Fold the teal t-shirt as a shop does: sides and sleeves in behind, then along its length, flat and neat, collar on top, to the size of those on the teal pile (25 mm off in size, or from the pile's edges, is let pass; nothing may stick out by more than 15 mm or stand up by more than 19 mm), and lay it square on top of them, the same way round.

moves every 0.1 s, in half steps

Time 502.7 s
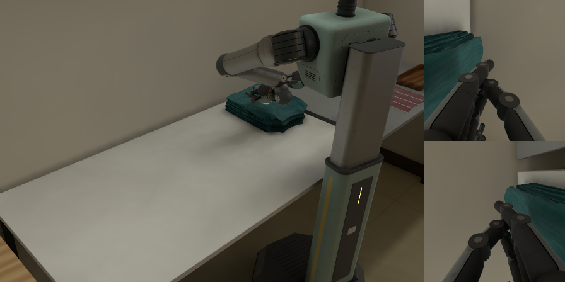C531 R599729793432525569512597477000t500518642i523509655m500531658r477509656e703664760 L556730752446525581480403516000t500481642i523491655m500469658r477490656e523672684

R531500468t500514486 L526496463502500500500t500484483
R524498472t500514485m500485499 L521496470t500485484m500515499
R516498483t500515485m500492500 L512498480t500487486
Rt500518483m500487499 Lt500485485m500514499
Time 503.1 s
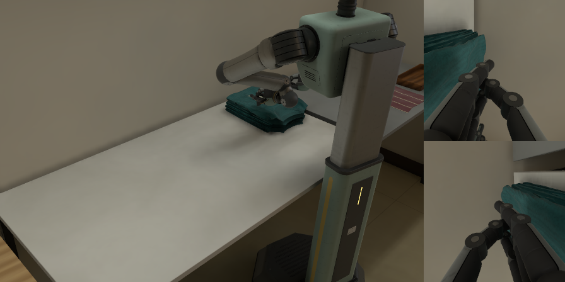C531 R604730788432525569512597477000t500517641i523509655m500530658r477509656e707665758 L561730746446524581480403516000t500483641i523491655m500470658r477490656e523677680

Rt500514487m500492500 Lm500513499
Rt500515486m500487499 Lt500484486m500507500
Rt500514487m500493500
Rm500488499
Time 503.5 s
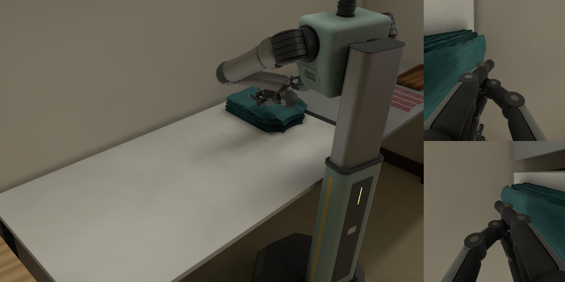C531 R604730788432525569512597477000t500517641i523509655m500530658r477509656e707665758 L561730746446524581480403515000t500483641i523491655m500471658r477490656e523677680

R499496496t500515487m500493500 Lt500485487m500512499
Rt500514488m500488499 Lm500507500
R499498496m500488498 Lm500512498
Rt500514489 Lt500485488m500507499
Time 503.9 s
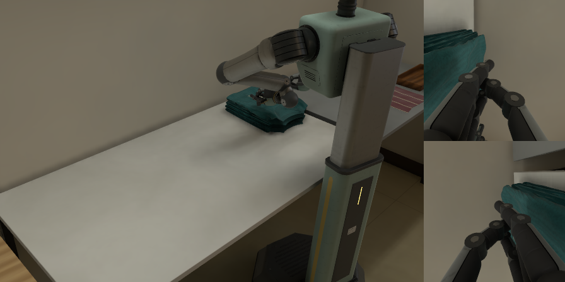C531 R604729787432525569512597477000t500519639i523509655m500529658r477509656e707665758 L561730746446524581480403515000t500484641i523491655m500470658r477490656e523677680

Rt500513490m500490499 Lm500507498
Rt500512490m500489499 Lt500484488m500508498
R500502498t500512489m500488499 L501504496t500485489m500506498
R500514500 L499516496m500512498
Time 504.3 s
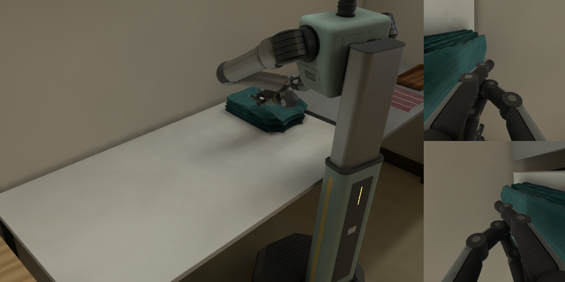C531 R604730788432525569512597477000t500521639i523509655m500531657r477509656e707665758 L561730746446524581480403515000t500479639i523491655m500470657r477490656e523677680

R502524500t500509491 L498526498t500489491
R504528501t500510490 L498528498t500492492m500518497
R502526498t500513487m500487500 L498524498t500490490m500514499
R498518498t500510490 L502518498m500517498
